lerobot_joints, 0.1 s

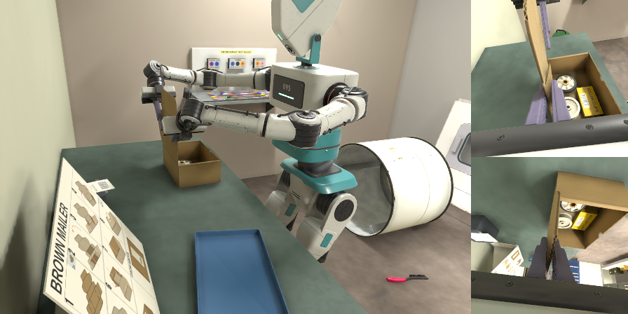R joints 82 44 -68 69 -61 83 -64, 570 -166 169, 2 71 -71, -100 3 -1, 11. L joints 85 27 -80 66 131 -64 -64, 572 -19 172, -4 -83 -55, -100 4 0, 9. Torso joints 348. Base. Camera 883 1075 554, -41 -83 -37, -90 43 4
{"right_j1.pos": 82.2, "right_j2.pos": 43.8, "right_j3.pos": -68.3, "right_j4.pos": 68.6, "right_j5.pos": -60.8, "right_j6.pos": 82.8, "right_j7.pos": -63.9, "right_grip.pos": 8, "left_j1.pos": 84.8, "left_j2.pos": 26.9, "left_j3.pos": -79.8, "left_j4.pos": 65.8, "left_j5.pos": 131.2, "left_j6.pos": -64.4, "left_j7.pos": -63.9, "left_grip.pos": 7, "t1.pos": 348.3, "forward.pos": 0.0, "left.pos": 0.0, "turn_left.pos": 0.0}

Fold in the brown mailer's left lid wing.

{"right_j1.pos": 82.5, "right_j2.pos": 43.6, "right_j3.pos": -68.4, "right_j4.pos": 68.4, "right_j5.pos": -61.0, "right_j6.pos": 83.1, "right_j7.pos": -64.0, "right_grip.pos": 31, "left_j1.pos": 84.6, "left_j2.pos": 27.0, "left_j3.pos": -80.2, "left_j4.pos": 66.1, "left_j5.pos": 130.7, "left_j6.pos": -63.8, "left_j7.pos": -63.4, "left_grip.pos": 1, "t1.pos": 348.3, "forward.pos": 0.0, "left.pos": -0.1, "turn_left.pos": 0.0}
